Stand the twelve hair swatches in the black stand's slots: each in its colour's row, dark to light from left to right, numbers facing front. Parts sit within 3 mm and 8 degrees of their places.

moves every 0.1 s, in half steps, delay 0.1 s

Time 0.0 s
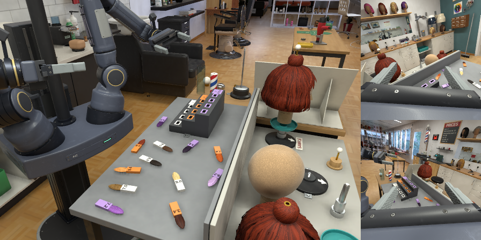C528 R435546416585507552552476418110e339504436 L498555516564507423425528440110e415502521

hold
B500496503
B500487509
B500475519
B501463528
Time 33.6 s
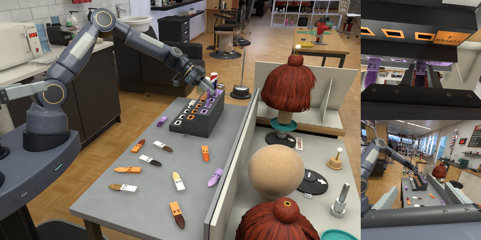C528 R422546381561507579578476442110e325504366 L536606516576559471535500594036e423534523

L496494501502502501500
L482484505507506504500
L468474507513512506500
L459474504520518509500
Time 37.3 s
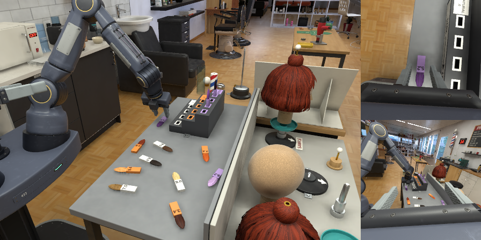C528 R422546381561507579578476442110e325504366 L479627503514590541595500468042e421516497

hold
hold
L500516500
L500532500502500501500
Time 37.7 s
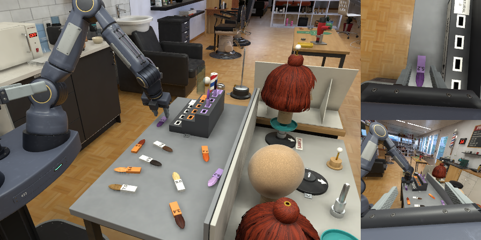C528 R422546381561507579578476442110e325504366 L479628503514590541595500468042e421516497

L499530502
L500518500
L498508499
hold
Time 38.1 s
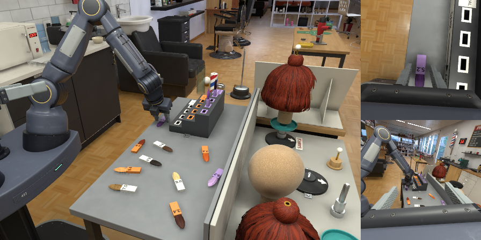C528 R422546381561507579578476442110e325504366 L479633503514590542595501468042e426519496

hold
L497498501500500500460
L497498501500500500460
L497498501500500500460
L498498499
L498498499500500500460
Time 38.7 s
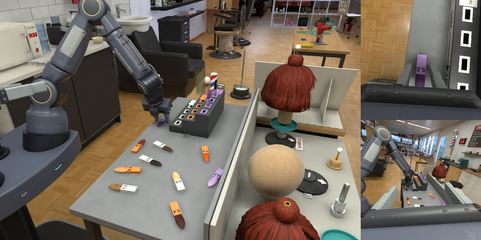C528 R422546381561507579578476442110e325504366 L479634503513590542595501468033e426519496

hold
hold
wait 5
L500480500493494496500
L504462499484488491500
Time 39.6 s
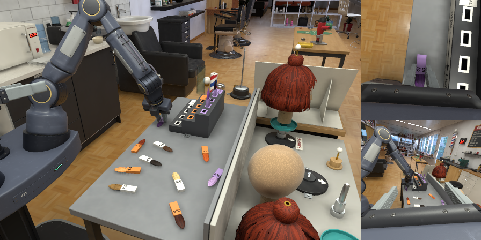C528 R422546381561507579578476442110e325504366 L479634503513590542595501468021e426519496

L510456501476484488500
L516458501473480487500
L521462500471478486500
L523464499473478487500
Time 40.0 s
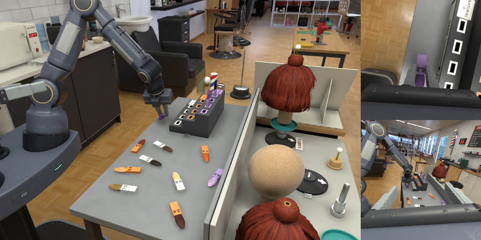C528 R422546381561507579578476442110e325504366 L481626503516594529597489480021e418515500

L525464500473478487500
L529466501471478486500
L531468502471478486500
L531468502471478486500
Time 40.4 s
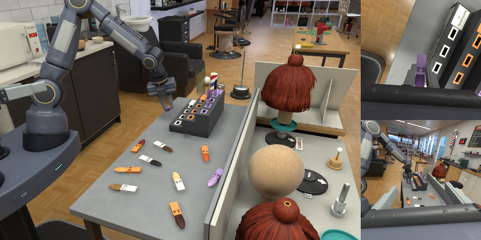C528 R422546381561507579578476442110e325504366 L487618503522597512597478499021e412514502

L532468500471478484500
L532470500471478484500
L532470498471478486500
L534470500471478486500
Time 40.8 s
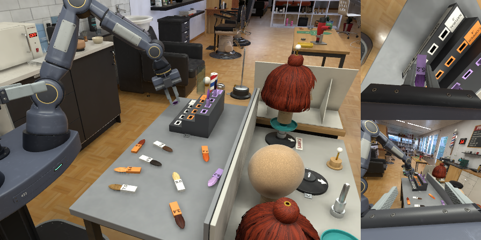C528 R422546381561507579578476442110e325504366 L494612503532595496593470521021e410514505

L534472500473480487500
L534472500471478486500
L534474498471478486500
L535474501471478484500
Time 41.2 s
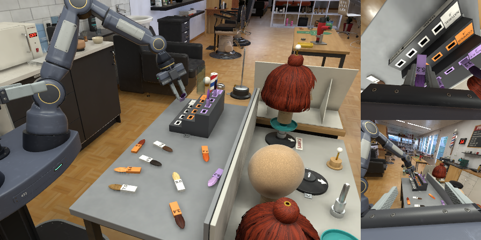C528 R422546381561507579578476442110e325504366 L502606503542589483585468542021e409515507

L535474501473478485500
L535472501471478486500
L536474499471478486500
L538476500471478486500
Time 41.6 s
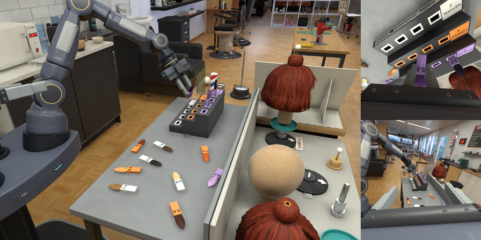C528 R422546381561507579578476442110e325504366 L510601503554579473573471562021e410517510

L536478499473478487500
L538478500473478485500
L538480500471478484500
L540482500471478484500
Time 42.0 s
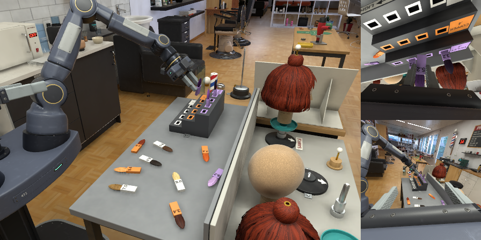C528 R422546381561507579578476442110e325504366 L519596503567567467559479578021e411520514

L540488498471478486500
L540494498471480486500
L535508495473480485500
L527520496475480488500
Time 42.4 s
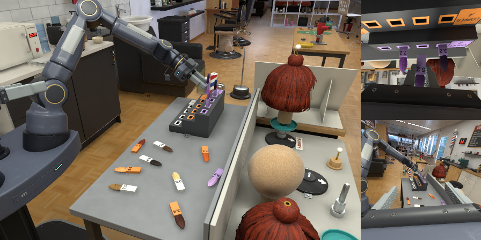C528 R422546381561507579578476442110e325504366 L528594503578553466544492589021e413525520

L511514497485488493500
L502502501495496496500
L497496497
hold
